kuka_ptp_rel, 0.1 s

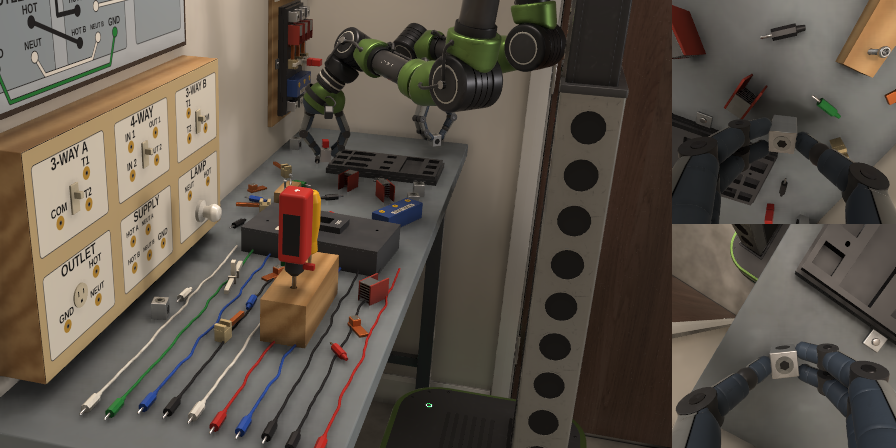R joints 30 -20 109 -34 -109 -78, 221 -354 908, -8 15 -98, 78 62 3, 20, tips 0 -18 145, 12 19 146, -12 19 146. L joints -43 -1 97 -30 -73 -114, 423 -42 938, -2 -13 -99, 95 30 -5, 20, tips 0 17 145, 12 -19 146, -12 -20 146. Torso joints 799. Base. Camera -35 1703 1492, 22 -90 -38, -97 -25 4

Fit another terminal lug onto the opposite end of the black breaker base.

R: GRIP(5.1)
L: PTP_REL {A1 -1.78, A2 2.17, A3 -3.53, A4 0.66, A5 2.61, A6 -0.94}
L: GRIP(4.9)
